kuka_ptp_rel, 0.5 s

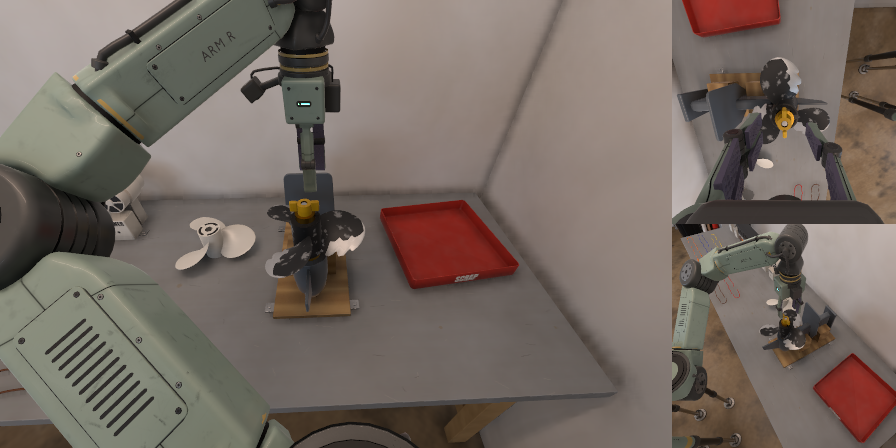R joints -70 114 60 96 -119 -114 42, 634 117 355, 0 0 -100, -99 -17 0, 56. Torso joints 618. Base. Head 9 41. Camera 239 13 596, 74 12 -66, 16 -99 0

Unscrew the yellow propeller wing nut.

PTP_REL {A1 -3.45, A2 -3.84, A3 2.05, A4 5.37, A5 2.68, A6 2.99, A7 -0.95}
GRIP(41.7)
